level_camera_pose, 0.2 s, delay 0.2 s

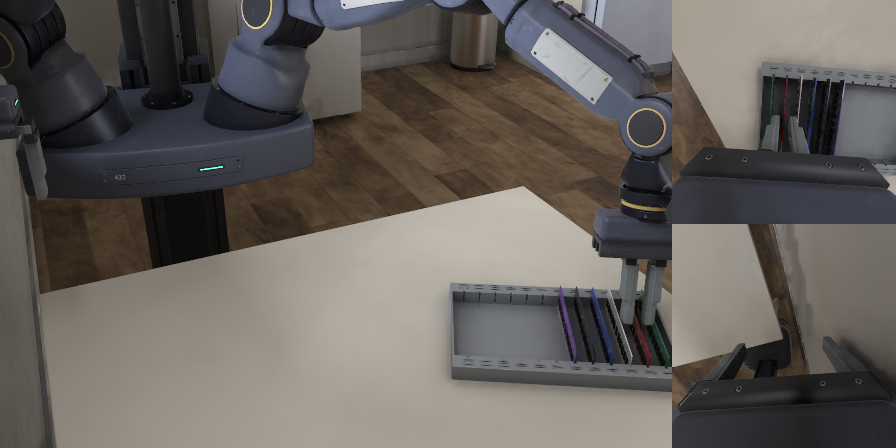R -414 405 785, 0 100 0, -98 0 -20, 110. L 345 555 734, -3 97 -26, -99 0 12, 13. Camera 598, -1 50 87, 100 2 0
R397601446500600500402500480110 L586639434497597474401500512013

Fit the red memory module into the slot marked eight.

L586640434
